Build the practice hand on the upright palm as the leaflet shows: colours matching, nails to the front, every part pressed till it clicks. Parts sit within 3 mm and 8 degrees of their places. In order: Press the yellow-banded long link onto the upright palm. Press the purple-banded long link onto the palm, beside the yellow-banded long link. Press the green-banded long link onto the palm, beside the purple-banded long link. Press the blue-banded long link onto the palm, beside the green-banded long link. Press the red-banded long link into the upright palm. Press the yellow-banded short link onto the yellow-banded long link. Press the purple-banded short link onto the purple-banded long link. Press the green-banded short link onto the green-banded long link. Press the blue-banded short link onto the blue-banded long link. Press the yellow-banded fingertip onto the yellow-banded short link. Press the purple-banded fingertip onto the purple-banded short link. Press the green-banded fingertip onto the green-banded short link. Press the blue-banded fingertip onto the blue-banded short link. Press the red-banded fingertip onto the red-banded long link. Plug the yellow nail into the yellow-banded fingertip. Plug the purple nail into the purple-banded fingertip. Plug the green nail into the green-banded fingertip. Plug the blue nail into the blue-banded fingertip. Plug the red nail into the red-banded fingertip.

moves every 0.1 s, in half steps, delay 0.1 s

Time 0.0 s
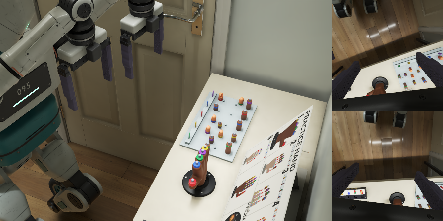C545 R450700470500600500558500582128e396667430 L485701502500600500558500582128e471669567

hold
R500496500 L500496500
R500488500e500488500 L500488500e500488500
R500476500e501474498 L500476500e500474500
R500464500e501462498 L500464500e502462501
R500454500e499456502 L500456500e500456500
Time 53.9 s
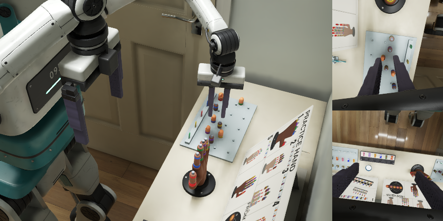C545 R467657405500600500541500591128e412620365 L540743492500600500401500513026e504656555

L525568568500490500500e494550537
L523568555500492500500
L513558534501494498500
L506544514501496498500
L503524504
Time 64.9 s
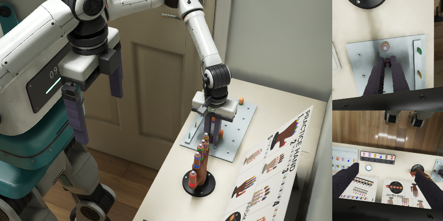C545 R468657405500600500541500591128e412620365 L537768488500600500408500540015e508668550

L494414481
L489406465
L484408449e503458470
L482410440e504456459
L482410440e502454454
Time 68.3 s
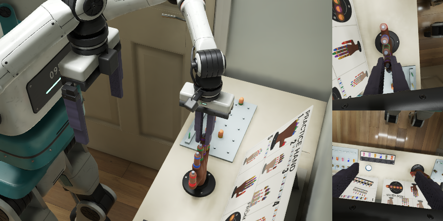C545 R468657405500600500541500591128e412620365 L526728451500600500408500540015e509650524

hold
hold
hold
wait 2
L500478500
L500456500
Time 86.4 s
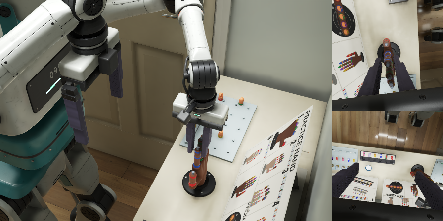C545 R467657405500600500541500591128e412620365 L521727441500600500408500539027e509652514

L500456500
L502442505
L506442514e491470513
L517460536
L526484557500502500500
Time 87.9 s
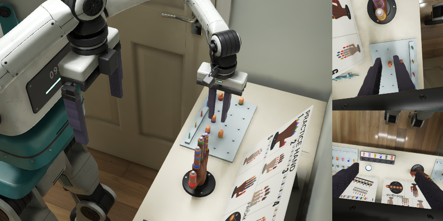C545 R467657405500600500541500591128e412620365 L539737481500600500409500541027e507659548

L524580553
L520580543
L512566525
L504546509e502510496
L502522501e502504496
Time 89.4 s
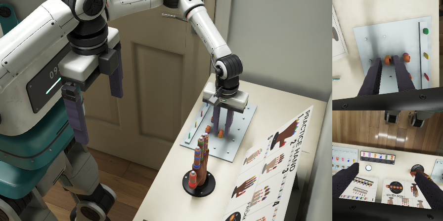C545 R468657405500600500541500591128e412620365 L545766494500600500409500542027e507671553

L500512500
hold
hold
L500500500500500500473
hold
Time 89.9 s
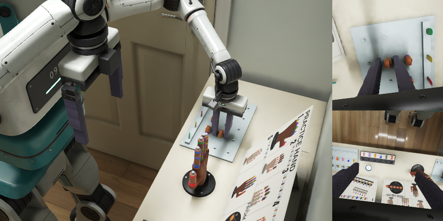C545 R467657405500600500541500591128e412620365 L545770494500600500409500542027e508673552

hold
hold
hold
hold
L500480500
L499456497
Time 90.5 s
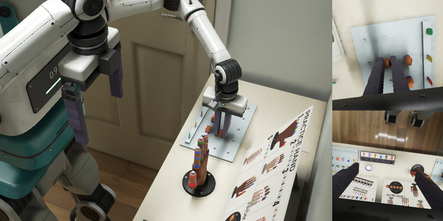C545 R467657405500600500541500591128e412620365 L545770494500600500409500542015e508673552

L495432488e494464506
L489416478
L480412457
L473416440500498500500
L470420434
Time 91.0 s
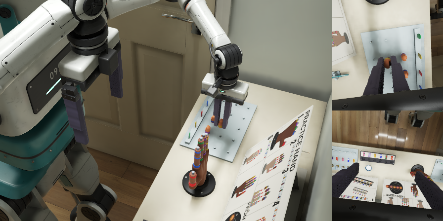C545 R467657405500600500541500591128e412620365 L542751489500600500409500542015e507665552

L470420434
L470420434501498503500
L470420434
L468432428500498500500e502460445
L468448428e502464442
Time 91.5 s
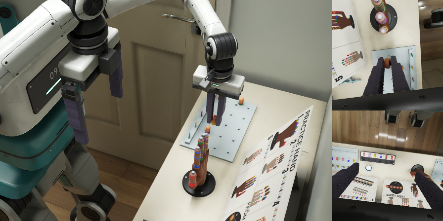C545 R467657405500600500541500591128e412620365 L534729471500600500408500540015e508655541

L473472440
L481496456
L490504476
hold
hold
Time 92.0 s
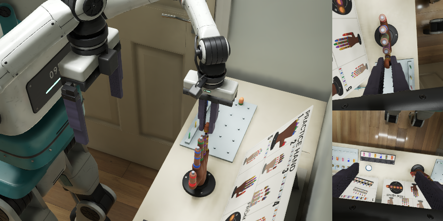C545 R468657405500600500541500591128e412620365 L528722457500600500408500539015e509650529

L500500500
L500502500
L500508500500498500500
L500514500
L500516500
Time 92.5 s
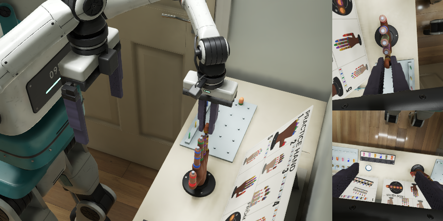C545 R467657405500600500541500591128e412620365 L528723457500600500408500539015e509651529

L500514500
L500510500
L500510500
L500512500
L500512500
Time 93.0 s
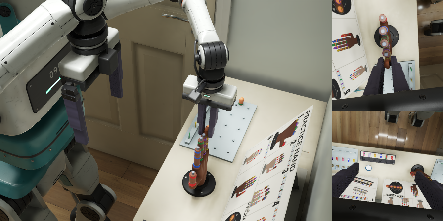C545 R467657405500600500541500591128e412620365 L528727457500600500408500539015e509652529

hold
hold
hold
L500502500
L500498500
L500496500
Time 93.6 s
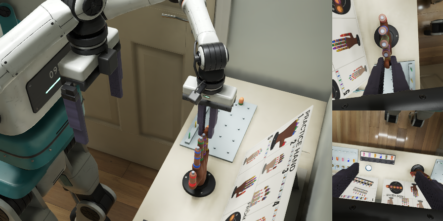C545 R467657405500600500541500591128e412620365 L528727457500600500408500539015e510652529

hold
hold
L500498500500500500514
L500500500500500500512
hold
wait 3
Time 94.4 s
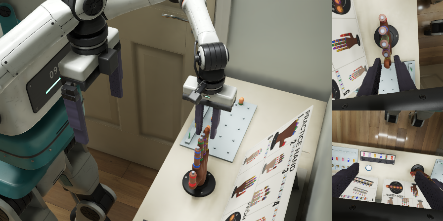C545 R467657405500600500541500591128e412620365 L528727457500600500408500539029e510652529

hold
hold
L500480500
L500458500
L499448502
L500454509
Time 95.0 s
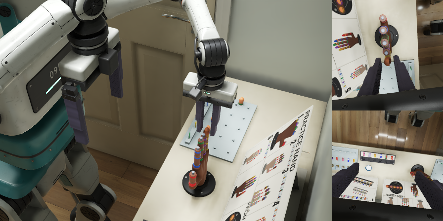C545 R467657405500600500541500591128e412620365 L528721457500600500408500539027e509650530

L505474525500502500500
L509498543500504500500
L510528562e494510554
L512552570500504500500
L512566570500504500500
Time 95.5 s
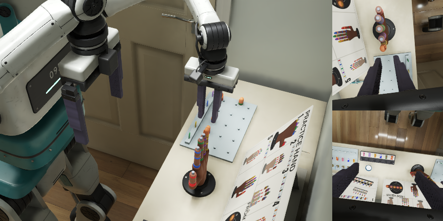C545 R467657405500600500541500591128e412620365 L529720468500600500409500541027e507651541

L511572569502504501500
L511574569502504501500
L511574569500504500500
L511574569500504500500
L511574567
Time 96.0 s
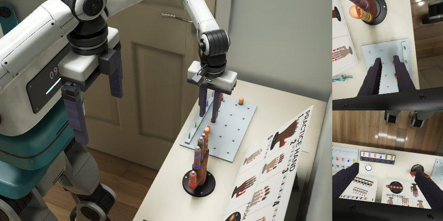C545 R467657405500600500541500591128e412620365 L532738485500600500410500544027e505660554

L510576558500502500500e487524532
L506574544500504500500e491520520
L505560525e498520508
L503544511e501518503
L501522503
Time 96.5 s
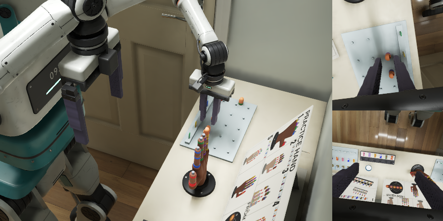C545 R467657405500600500541500591128e412620365 L534758498500600500412500547027e502667562

hold
hold
hold
L500518500500494500500
L500534500500490500500
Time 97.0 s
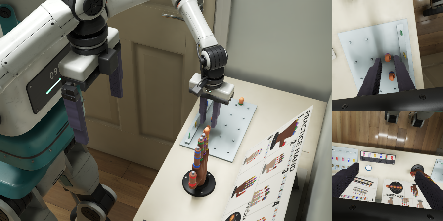C545 R467657405500600500541500591128e412620365 L535762499500600500411500545027e503669562

L499540502500492500500
L500534500
L500522500
L500510500
L500504500
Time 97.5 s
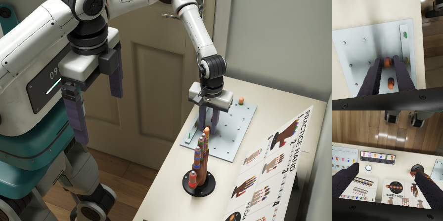C545 R468657405500600500541500591128e412620365 L535769499500600500409500542027e504671560

hold
hold
L500500500500500500473
hold
hold
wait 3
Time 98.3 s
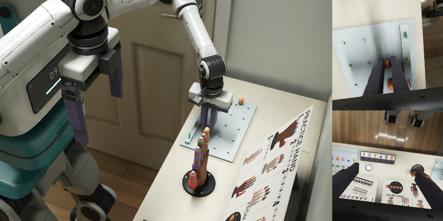C545 R467657405500600500541500591128e412620365 L535770499500600500409500542015e504672560

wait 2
L500480500
L501458498
L498434490
L494418477
L490412459e506462480
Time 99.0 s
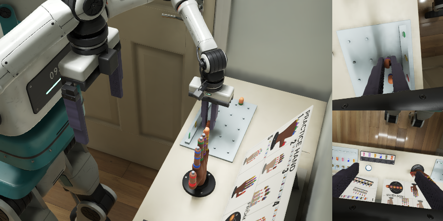C545 R467657405500600500541500591128e412620365 L534761498500600500409501542015e503669562

L488414441e513456464
L488416434502498501500
L489418433
L489418433500498500500
L487418432
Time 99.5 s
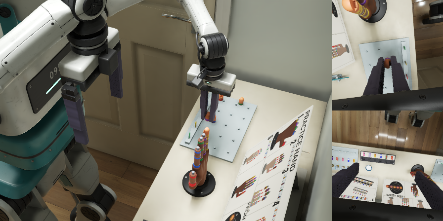C545 R467657405500600500541500591128e412620365 L532738483500600501409500541015e506658552

L487420432
L487426427499498502500
L484448419
L483470414498498499500e503474422
L487490427
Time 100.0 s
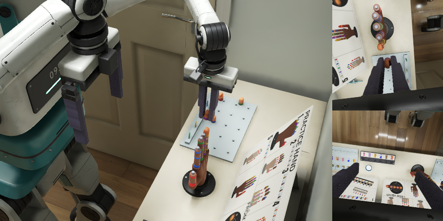C545 R467657405500600500541500591128e412620365 L528718463499600500408499540015e508650535

L491500450
L495504475
L499502493
hold
hold
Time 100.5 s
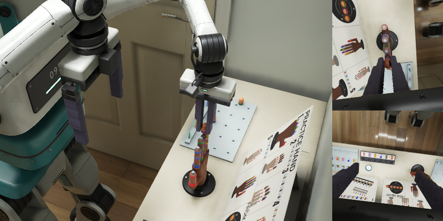C545 R468657405500600500541500591128e412620365 L525717451500600500408500539015e508648524

L500510500
L500518500
L502518501
L500512500
L499512502
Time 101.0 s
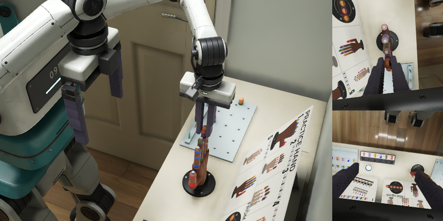C545 R468657405500600500541500591128e412620365 L526719451500600500408500539015e509649525

L500514500
L500512500
L500510500
hold
hold
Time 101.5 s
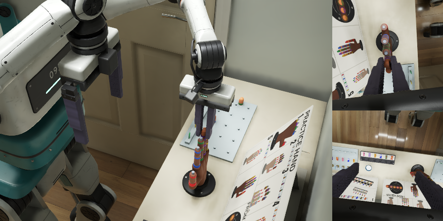C545 R467657405500600500541500591128e412620365 L525722451500600500408500539015e509650525

hold
L500502500
L500498500
L500496500
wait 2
L500498500500500500515
L500500500500500500512
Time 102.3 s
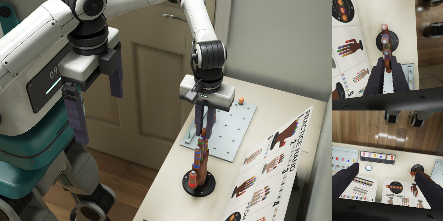C545 R468657405500600500541500591128e412620365 L525722451500600500408500539015e509650525

hold
hold
hold
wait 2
L500476500
L500454500500498500500
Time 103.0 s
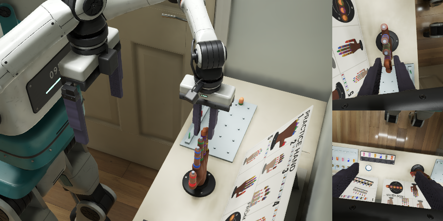C545 R467657405500600500541500591128e412620365 L525722451500600500408500539027e509650525

L502450505500486500500
L505460512500472500500
L514474525502460501500
L520490535502452501500
L525502547500444500500e494492537
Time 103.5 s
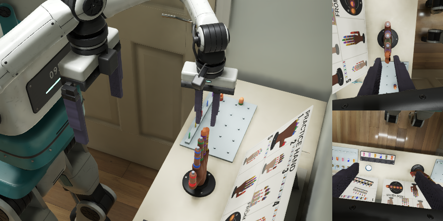C545 R467657405500600500541500591128e412620365 L527711454500600500402500521027e507645527

L528510558500440500500
L532518563500434500500
L532528563500430500500
L531532560500428500500
L530536559500426500500
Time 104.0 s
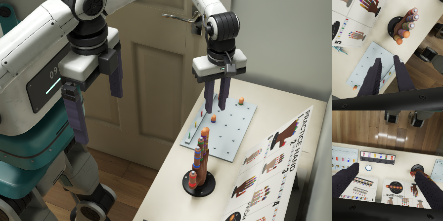C545 R467657405500600500541500591128e412620365 L535715469500600500407500463027e506646539

L529538561502422501500e492506536
L531536560502420501500e491506534
L532534558501418498500
L530536559501416498500
L529538561500414500500
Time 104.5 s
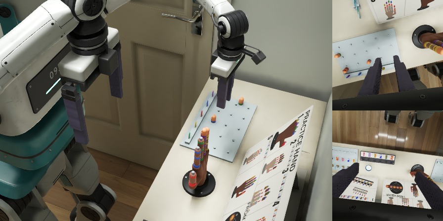C545 R467657405500600500541500591128e412620365 L543724486500600500457500410027e504649549

L531536560500414500500
L531536560502416501500
L530536559500418500500
L530536559501418498500e495526527
L530536559503418499500e495524522
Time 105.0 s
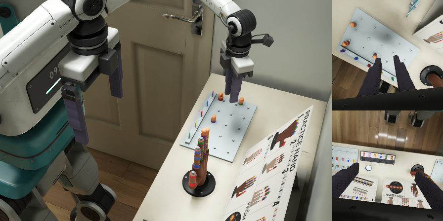C545 R468657405500600500541500591128e412620365 L551734502499600499535500406027e502654558

L530536559500422500500e497524519
L531536560500424500500e497530519
L531538560501428498500
L530538559501432498500
L528538558500436500500
